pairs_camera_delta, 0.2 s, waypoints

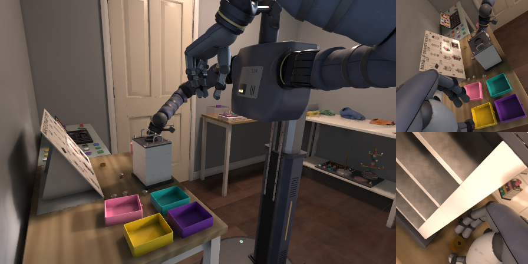R -243 152 1010, -3 97 26, -62 18 -76, 32, tips 15 23 124, 23 70 125, 7 70 125, -10 40 66, -21 39 60. L 25 -88 481, -3 97 26, 71 20 -68, 26, tips 15 -26 124, 24 -67 125, 6 -67 125, -10 -40 66, -21 -39 60. Base. Camera 437, 3 -96 -26

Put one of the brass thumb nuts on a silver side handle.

R: position x=-1 y=+2 z=+1 rotation rx=+0.0 ry=+0.0 rz=+0.1 thumb thumb_x=+0 thumb_y=+0 thumb_z=+0 index index_x=+0 index_y=+0 index_z=+0 ring ring_x=+0 ring_y=+0 ring_z=+0 little little_x=+0 little_y=+0 little_z=+0 | L: position x=+0 y=+0 z=+0 thumb thumb_x=+0 thumb_y=+0 thumb_z=+0 index index_x=+0 index_y=+0 index_z=+0 middle middle_x=+0 middle_y=-1 middle_z=+0 ring ring_x=+0 ring_y=+0 ring_z=+0 little little_x=+0 little_y=+0 little_z=+0 | base forward=+0 left=+0 turn_left=+0.0
